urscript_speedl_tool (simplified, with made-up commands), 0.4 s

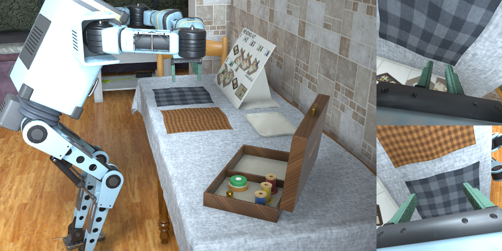R -11 542 1879, 0 100 0, -99 0 -13, 97. L 33 557 2054, 21 98 3, -31 4 95, 27. Base. Camera 658, 0 37 93, 100 1 0

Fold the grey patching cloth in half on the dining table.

right: speedl(in_tool([0.001, 0.000, 0.051, 0.00, 0.00, 0.00]), a=5)
right: rq_move(57)
left: speedl(in_tool([0.029, 0.029, -0.005, -0.08, 0.07, -0.70]), a=5)
left: rq_move(192)
set_base([0.000, 0.000, 0.000])
